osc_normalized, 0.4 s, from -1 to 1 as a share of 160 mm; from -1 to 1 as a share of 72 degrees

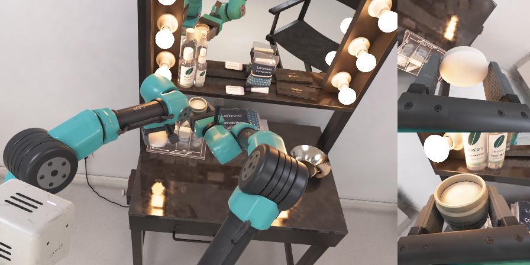R 672 -345 339, 94 33 -7, 33 -94 1, 64. L 564 -206 327, 0 0 -100, -23 97 0, 66. Camera -173 -165 1173, 66 -15 -74, -11 -99 11

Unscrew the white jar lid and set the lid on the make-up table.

[0.438, -0.351, 0.002, 0.004, -0.002, -0.228, -0.06, -0.001, -0.043, -0.610, 0.000, 0.000, 0.000, -0.11]
